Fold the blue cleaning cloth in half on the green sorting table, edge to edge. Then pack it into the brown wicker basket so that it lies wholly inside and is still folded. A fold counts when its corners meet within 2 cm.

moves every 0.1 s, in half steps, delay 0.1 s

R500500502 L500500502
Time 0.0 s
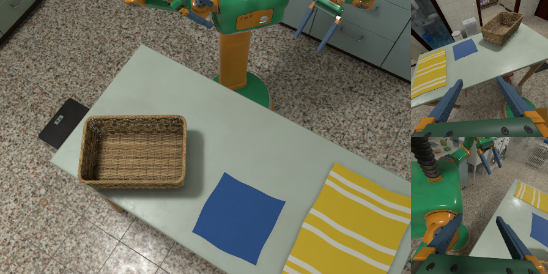C567 R498784478576565494497494400080e434788503 L575796456453566441429512570080e628798505

R505512477500506498500 L500506500500498500500
R512528436498518498500 L498514498502496500500
R516538409498524498500 L497520494504494499500
R517542403497526496500 L497524494504494499500
R515542405497528496500 L497524494502494500500
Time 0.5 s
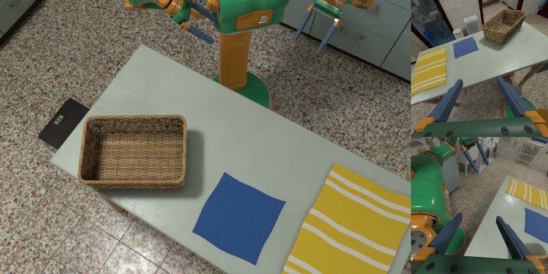C567 R500791464576563484485494401080e434790501 L575799455455567441427511568080e628799505

R514542407496528497500 L496522497502494498500
R516540409496528497500 L496522499504492497500
R516540409495530495500 L496520497504494499500
R514540409495530495500 L497522496504494499500
R514540411496530497500 L497522496502494500500
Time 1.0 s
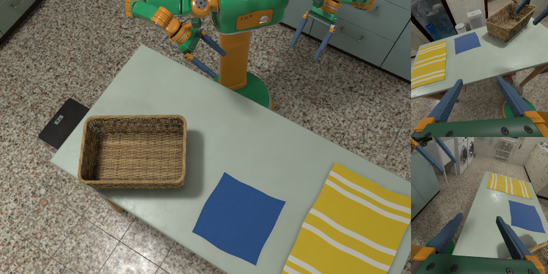C567 R504803438572560465461494408080e434791495 L574805454460569440423510563080e628800505

R515538413496528497500 L497522496502494500500
R515536415493528495500 L497522496504494499493
R515536415495530495500 L498522498504494499500
R515538415496530497500 L498522498504494497495
R515538417496530497500 L497522496504494497500
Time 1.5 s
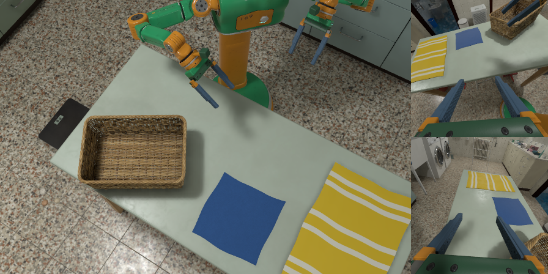C567 R507814415563558448439494421080e437800480 L573811452464572440419509559068e628802505

R513538419496530497500 L497520496504494499500
R512538422495530495500 L498522498502492500500
R512538424495528495500 L496522499502492500500
R512538424496528497500 L496522499504494499500
R512538424497528496500 L497520496504494499497
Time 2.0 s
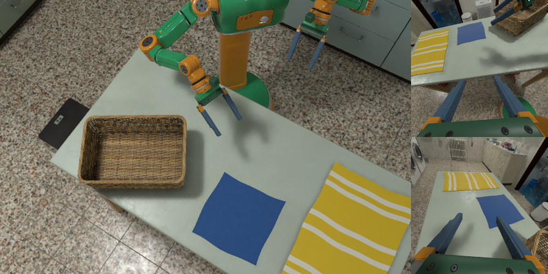C567 R510826393550555433422495438080e446813467 L572817451469574440416508553069e627803503

R512538426497530496500 L497522496504494499500
R510538428496530497500 L498522498502494500500
R511538430496528497500 L498522498502494500500
R511538432495528495500 L498520498504494499500
R511538434495528495500 L498522498504494499500
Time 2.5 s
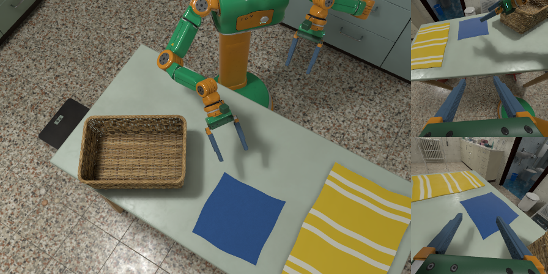C567 R513837373533553422409497460080e461821457 L571823449474576441413508548066e626805501

R509540434497528496500 L498522498504494497500
R510540436497528496500 L498522498504494497500
R510540438497528496500 L496520499502492500500
R508528457498522498500 L496516501
R504512483
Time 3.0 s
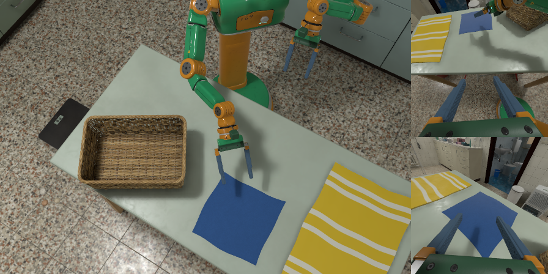C567 R515849355515551415401500483080e481823451 L571829448479578441410507543066e625807498

L500500502502500500500
hold
hold
hold
hold
R499498504
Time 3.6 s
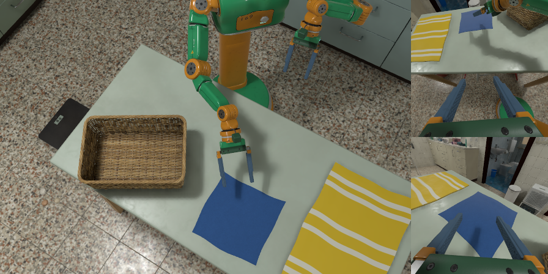C567 R515850354512551415401500486080e485822451 L571830448479579442410507543066e625807497

L499500504
R497498504
R499498504
hold
hold
R493542511
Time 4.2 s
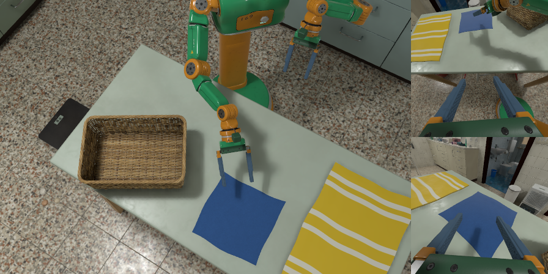C567 R515849355512551415401500486080e484823451 L571830448479579442410507543066e625807497

R488586518500502498500
R486592518
R488574514502502500500
R491546509502502502500 L500500502
R495524507
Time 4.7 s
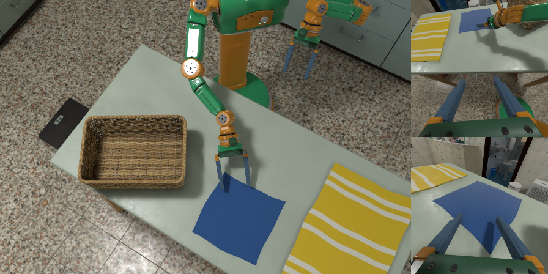C567 R513866357510550414401501488080e481822451 L571830448479579442410507543066e625807497

R499514506502500502500
R499512504
R499512504e512494496
R499514504e511492494
R499516504
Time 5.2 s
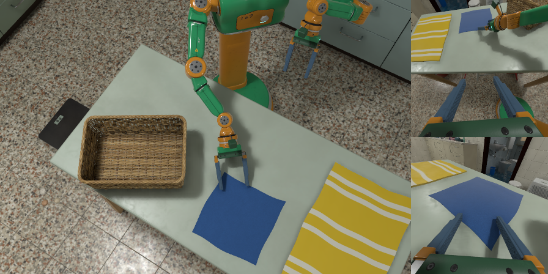C567 R512869357510549413401500489080e483819449 L571830449479578442410507543066e625807498

R499518504
hold
hold
hold
R500512514506500501500
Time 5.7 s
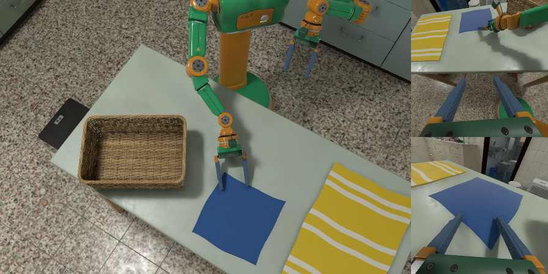C567 R512869357509548413401500489080e484819449 L571830449479578442410507543066e625807498

R502508528508500501500
R503506538512500502500
R504506548514500502500
R506508560518502500500
R507508570516502502500e472482502
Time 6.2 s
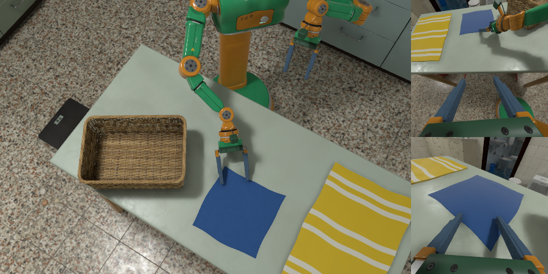C567 R513869364509553416401500490080e477817449 L571830448478579442410507543066e625807497

R508508576516502502500
R507508580516502500500
R507508586518502502500
R510508589518502502500
R510508591518502500500
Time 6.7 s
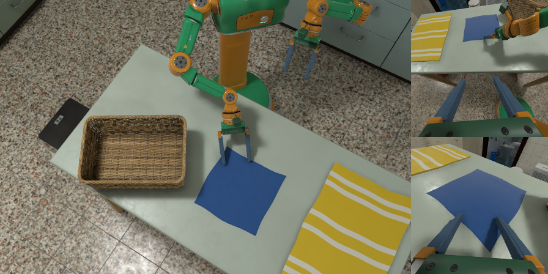C567 R516869383507563422400500491080e469814451 L571830448478579442410507543066e625807498

R510508591516502500500e494496501
R510508591516502500500
R512510591518502502500
R512510587518502502500
R509510584518502500500
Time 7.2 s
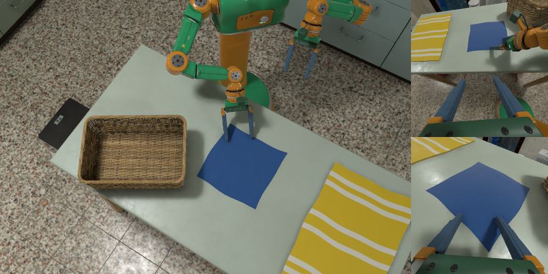C567 R519869406505571430400500493080e468813451 L571830448479579442410507543066e625807497

R508510578518502500500
R508510572518502500500
R507510564518502500500
R505510556518502500500e516500496
R504510546516502500500
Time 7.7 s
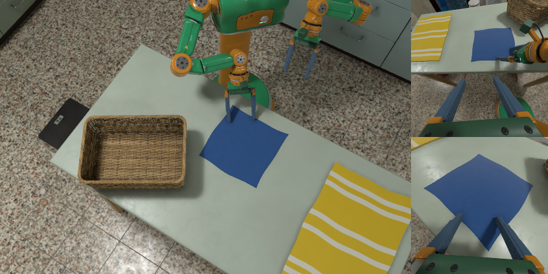C567 R522869424503579438400499494080e471815451 L571830448479579442410507543066e625808497

R503506536512502498500
R501490524
R500474512506500499500
R499474504
hold
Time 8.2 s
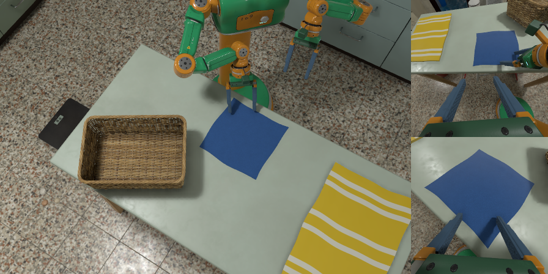C567 R523866431502583444400500496080e474814449 L571830448479579442410507543066e625807497

hold
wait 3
R500502500
hold
hold
hold
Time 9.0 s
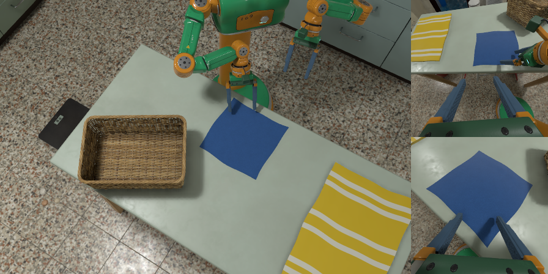C567 R523865431502583445400500495080e474813449 L571830448479579442410507543066e625807497

R478488483500508498500 L455510494500502500500
R456476461497516496500 L412522490500504500500
R445476449497520496500 L393528488500506500500
R445480449498520498493 L396532490500506500500
R447482453498520498500 L402536493498506502500
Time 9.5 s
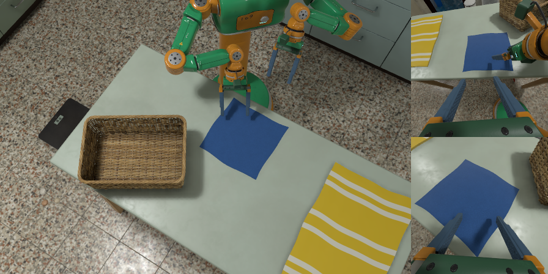C567 R514861423498583445400502507080e467810451 L554835445478579443411508545066e614809484

R449486454496520499489 L408538494498506502500
R449490454496520499500 L412542494498506502500
R449494452496520499500 L414546493500506502500
R449498452497520496500 L416552493500508502500
R449502452497520496500 L422554492500508502500
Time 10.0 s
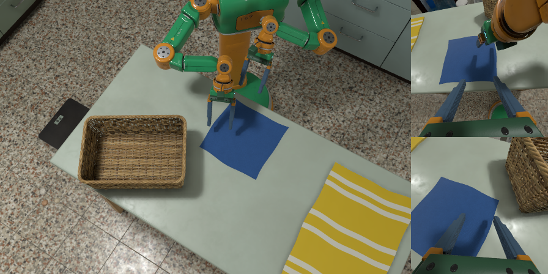C567 R500858410490582444403505525066e458808455 L530847442476580444413508549066e593815472

R449506452496520499500 L427558494498506502500
R454508458496518499500e493496505 L435558495499506504500
R472504475 L460536499
R491500493498504500500 L486512502500504502500
hold
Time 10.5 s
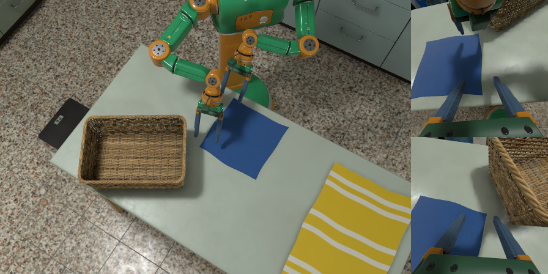C567 R489860400484582445408507538066e455807457 L515860440473579445415508552066e580821472

hold
hold
hold
R502500502
hold
hold
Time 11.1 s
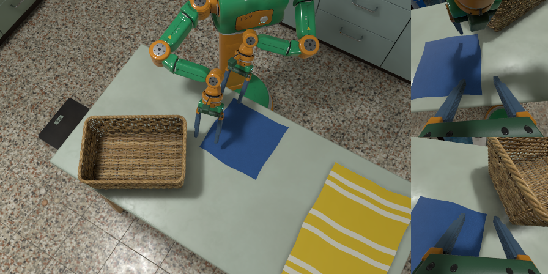C567 R489860400483582445408507538066e455807457 L515860440473579446416507553066e580821472

hold
R496516501500500500484 L508516503500500500485
R490532497500500500468 L515534504500500500469
R489536495 L515536504
R494530497 L510530503
R498522500 L506522501
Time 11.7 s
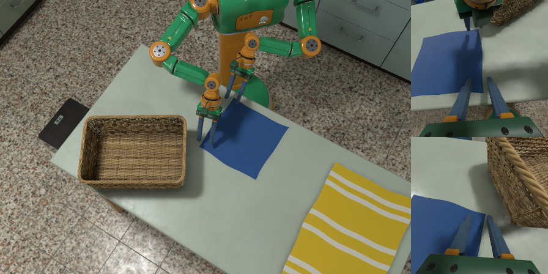C567 R487865399483582445408507538034e454809458 L517865441472579446416507553035e583824473

R501518504 L503518504
R503514504 L501514504
R503512504 L500510502
L502508500
hold
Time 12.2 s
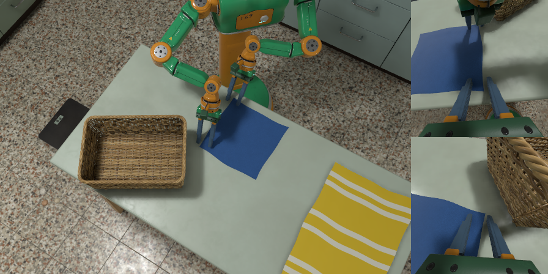C567 R487869399483581444408507538034e455811458 L518869441472579445415507553034e584826474

hold
R501510504504500497496 L500508500502500498496
R499510504504500497492 L498508502502500498492
R501508504 L496508503
R501508504502500498496 L500506500500500498496
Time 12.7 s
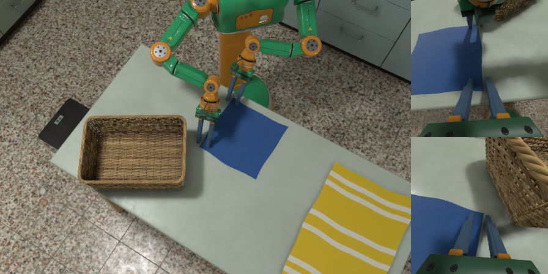C567 R486869400482581444408506538026e455811458 L517869441472579445416507553026e584826474

L498506502
R501508504502500498496 L500506500500498500495
R499508504 L498506502
R501508504504500497497 L500506500
L500506500502500498500
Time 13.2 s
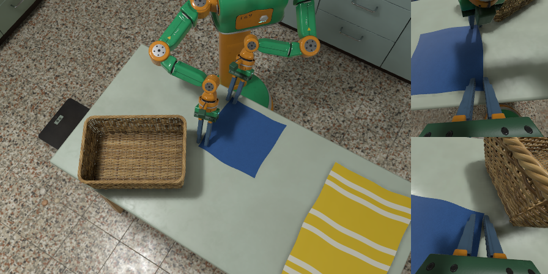C567 R485869400483581443408507538019e454810459 L516869442472579445415507553018e583827474

hold
R502508502502500500500
hold
R502508502502500498496 L500506500502500500495
R501508504 L498506502
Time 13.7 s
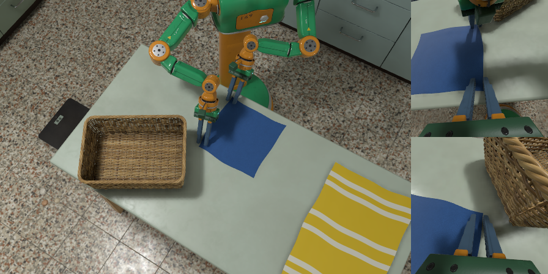C567 R485869400483581444408506538017e453810459 L516869442473579445415507553018e582826474

R498508502502500500494 L496506503502500500493
R497508504 L494506503
R494508503502500500495 L496506503500500500495
R493508505502500500495 L495506505500500500495
R490508503 L493506507
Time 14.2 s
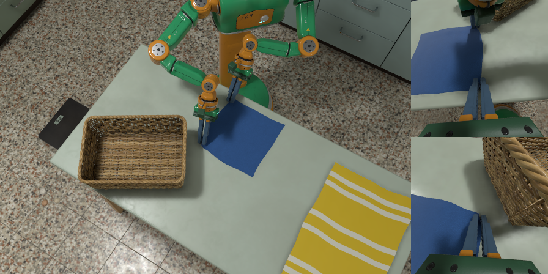C567 R484869401483581444408507538007e452810460 L515869442473579445415507553005e581827474

R492506503 L495504505
R494504503 L494502503
R494498501502500500490 L496496503
R496494501 L498492502
R498496500
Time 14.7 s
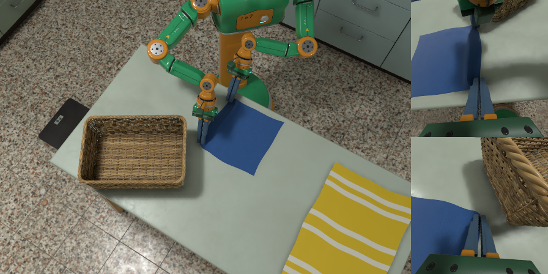C567 R483868401484581444408507538004e451810461 L514869443473579445415508553003e580827474

R500498502
L503498504
hold
hold
R505476495501500504500 L510478501502500502500
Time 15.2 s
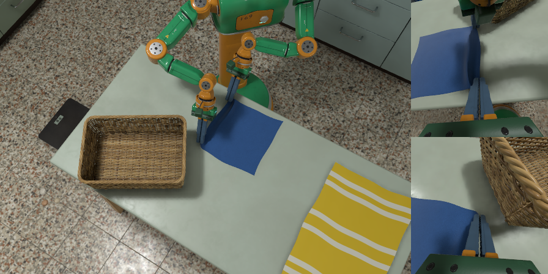C567 R483868401484582444408507538003e451809461 L514868443473579445415507553003e580826474

R513450488501498506500 L520452497503500504500
R528430480501498508500 L533434488505500505500
R541422474501496510500 L545426476505500505500
R554426468501496510500 L556430468505500505500
R560438466499496508500e567470461 L562442465503500506500
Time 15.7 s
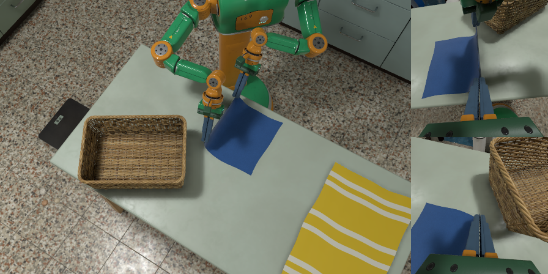C567 R490853396481582447407501536002e457805455 L522853439469580448415501553002e587820472

R558454466499496508500 L560458466503500506500
R551468471499498506500 L553472471503498504500
R532484482498498502500 L532484482
L511494494500500500500
hold
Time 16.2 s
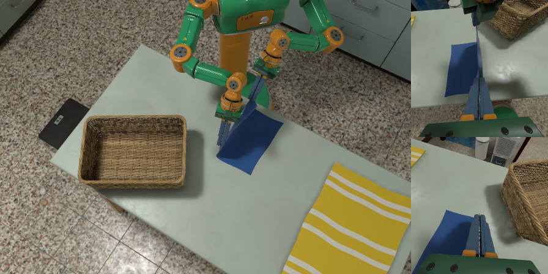C567 R502844388478582447406496533002e473800448 L534845431465579450415496553002e599815474

L501500504
R500500502
hold
hold
hold
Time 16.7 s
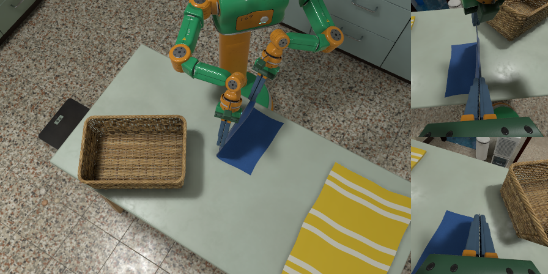C567 R502844388478582447406497533002e473800448 L534845431465579450415497553002e599815474

hold
R530500486496496503500 L529502488504500503500
R560502470494490503500 L559504472509502509500
R580510463493486505500 L576514464512504513500
R582520463491482505500 L576524464512504513500
R572532466488482504500 L568536467512502513500
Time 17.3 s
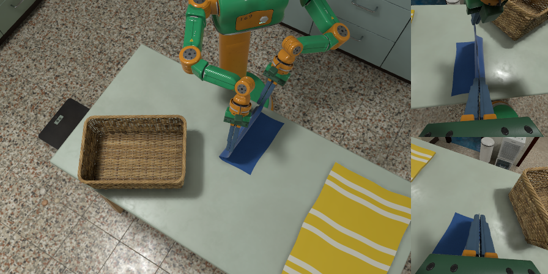C567 R512846383480581444404495528002e483800446 L543846426460580455417489554002e606815479

R562542469490482501500 L559544472512502513500
R551548475492484501500 L545550478512502513500
R542548482492484503500 L536550481510502511500
R531544488492486503500 L528548486507502507500
R523538491 L521542491504502503500
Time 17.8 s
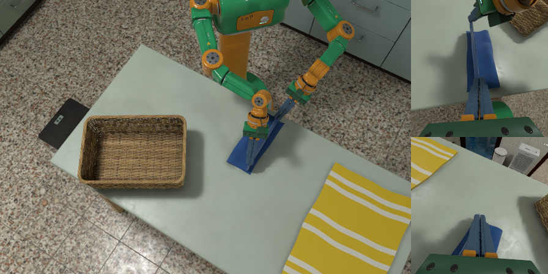C567 R527857375485576437401493515002e499806447 L558858418449578465421472554002e610820484

R512524496498496498500 L512524496502500502500
L504510501
hold
hold
hold
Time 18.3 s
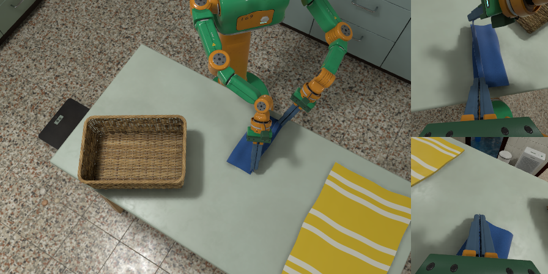C567 R530863373487574434401493511002e503809449 L561863417447578467422469554002e609822484

R498500502 L503498506
R498500500 L503496510
R496498501 L504496512
R494498501 L505498509
L503500508
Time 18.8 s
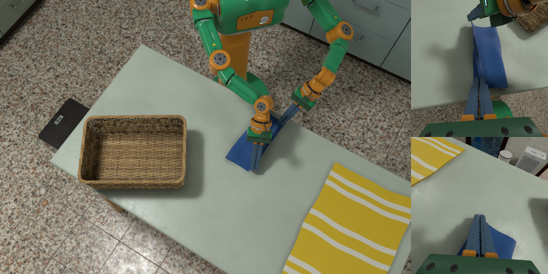C567 R530863373488575435401493511002e503809449 L562863418447578466421469554002e610822485

L501500506
hold
hold
R483472510500504500500 L489474512499502496500
R467444523500508500500 L479446521497502494500
R450424537500514500500 L468424531493502491500
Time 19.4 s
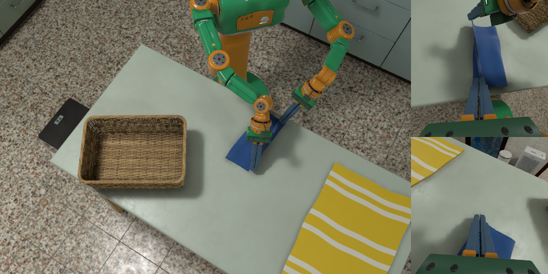C567 R530861373487575435401494512002e501808448 L561861419447578466421470554002e611821485

R440416546502518500500 L459414538490504489500
R432418551504518499500 L449416543490504489500
R430430552504518499500 L444430546493504491500
R434462549502520500500 L444462546493504491500
R443496542502520502500 L447494543493504491500
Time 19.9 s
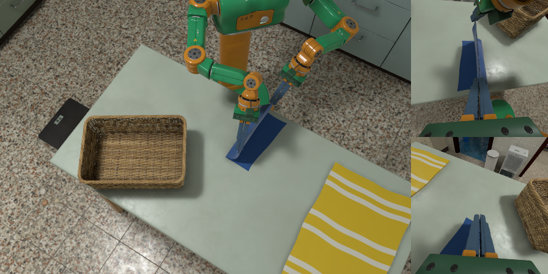C567 R516840385481576437403495524002e483798446 L550840428454580461420482558002e612812482

R454524534504514501500 L459520538495504493500
R465534527504510499500 L468532531497504496500
R482524517 L482524519
R493510507 L493508509500502500500
hold
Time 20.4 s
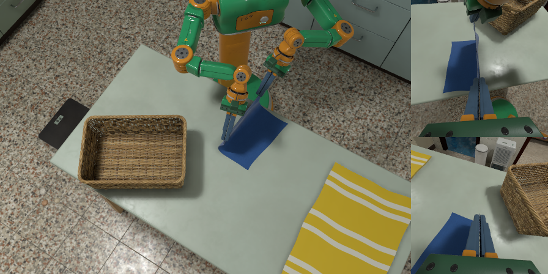C567 R505843393475577441406495534002e474800447 L540844436458581458421490560002e608814480

hold
hold
hold
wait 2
R515510492496498503500 L521512489503500504500
R534524479495496505500 L539526475507502507500
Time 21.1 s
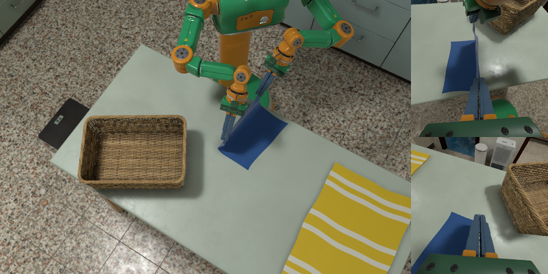C567 R505844393474577441406495534002e474801448 L540844436457580458421490561002e608814480

R549536471495494505500 L554540467509502509500
R552544469493494505500 L559548462510502511500
R552550469493492505500 L557554462510502511500
R549554471492492503500 L554556465507502509500
R545550474492492503500 L550554469507502507500
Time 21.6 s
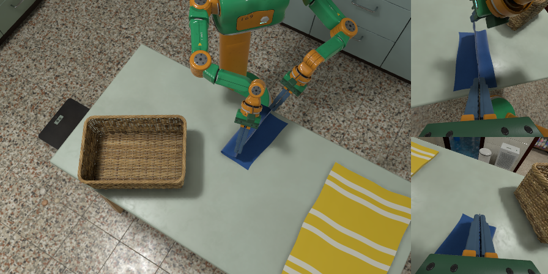C567 R518855384472573437405491531002e488806446 L554856426449579466424477561002e613819486

R539544479492492503500 L545548472507502507500
R532534482494494503500 L537538477505500505500
R524524487496494501500 L528528482503500504500
R513512494 L515516490
R504504499
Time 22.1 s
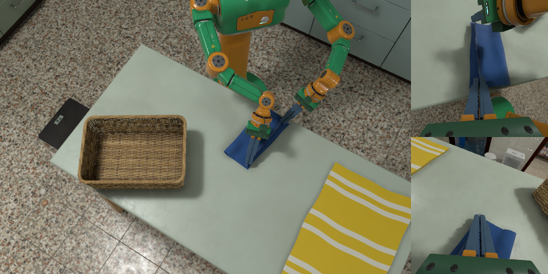C567 R526865379474570433404489526002e501812449 L564866419443577470427469561002e611822486

L500502502
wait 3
R496500503
hold
R496500503
hold
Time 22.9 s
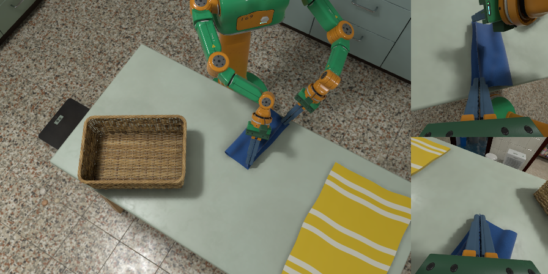C567 R526866379474569433404490526002e502812449 L564866419443577470426470561002e611822486

hold
R498502502 L506498497502500500500
R500502500 L511496490
R500504500 L513500488
R500504500 L509506491
hold
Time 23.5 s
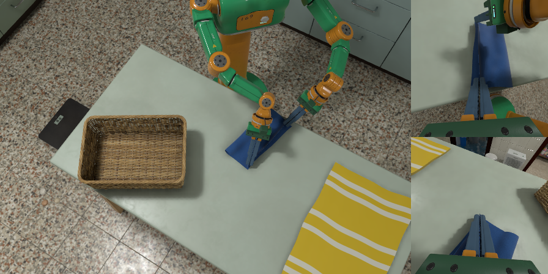C567 R526866378474569433404490526002e503812449 L567866417443577471427469560002e610821484

L500502500
L500500502
hold
L500498502
L500490500
L502484498
L503490496
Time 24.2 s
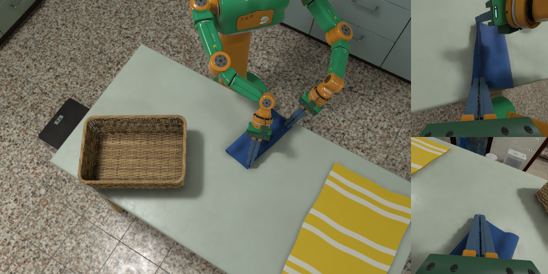C567 R527866378474569433404490526002e503813450 L567866416443577470426469560002e609821484

L505502495
L505510495
R496500503500500500512 L504512497500500500512
L502506498
R498500502500500500516 L500500500500500500526
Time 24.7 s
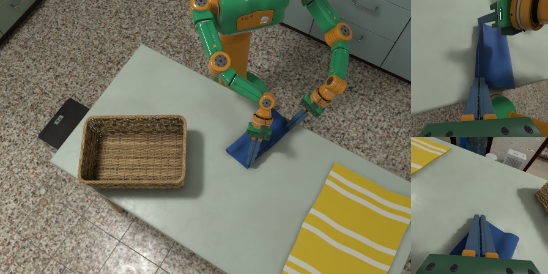C567 R527866378474569433404490526012e503813450 L569867415443577471427469560002e608820483

R500494502 L502494500
R500484502 L504488497
R498464502 L505466495
R501446506500498500500 L506446499498498498500
R515450524502486500500 L514438514495494495500
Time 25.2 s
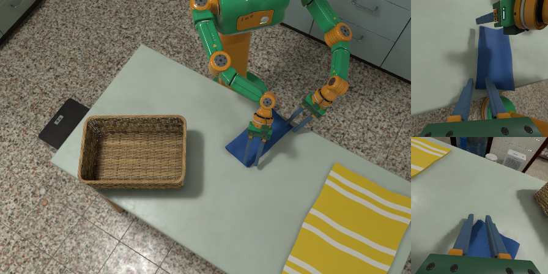C567 R527863378474569433404489526028e503811449 L570863413443577471427469560028e608819481

R532466546506472501500 L520440532493490493500
R542476561508464503500 L526444545491488493500
R549482566508464503507 L529448549491488491505
R549488564508464501500 L527454549493488491500
R548492560510462501536 L526458545493488493525
